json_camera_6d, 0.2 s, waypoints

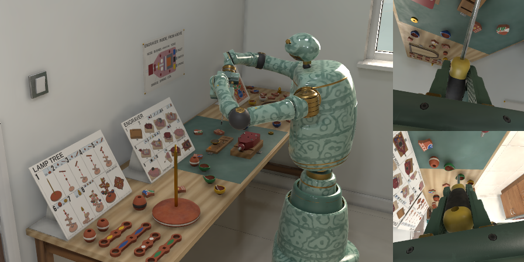R 144 -176 2532, -15 93 -33, 99 12 -11, 31. L 139 -146 2522, 17 35 92, -97 -8 21, 27. Base. Camera 1079, 1 -93 -38
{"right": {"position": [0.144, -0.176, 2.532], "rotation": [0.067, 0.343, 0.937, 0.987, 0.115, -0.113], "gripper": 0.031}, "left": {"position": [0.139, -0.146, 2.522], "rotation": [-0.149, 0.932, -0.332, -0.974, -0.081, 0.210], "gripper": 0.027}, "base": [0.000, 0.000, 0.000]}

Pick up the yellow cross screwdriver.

{"right": {"position": [0.144, -0.177, 2.532], "rotation": [0.067, 0.344, 0.937, 0.987, 0.115, -0.113], "gripper": 0.000}, "left": {"position": [0.139, -0.146, 2.522], "rotation": [-0.149, 0.931, -0.333, -0.975, -0.082, 0.208], "gripper": 0.000}, "base": [0.000, 0.000, 0.000]}
